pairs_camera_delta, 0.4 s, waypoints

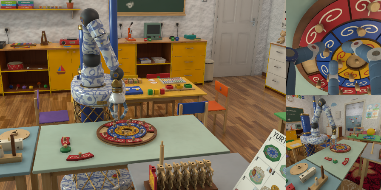R -141 124 1778, -1 95 32, 80 20 -57, 33, tips 0 -24 146, 21 12 147, -21 12 146. Base. Camera 1480, 1 -95 -31

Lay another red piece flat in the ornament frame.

position x=-92 y=+21 z=-69 rotation rx=-0.5 ry=+23.1 rz=+7.8 grip=+1 thumb thumb_x=+0 thumb_y=+0 thumb_z=+0 index index_x=+0 index_y=-1 index_z=+0 middle middle_x=+0 middle_y=+0 middle_z=+0 | base forward=+0 left=+0 turn_left=+0.0
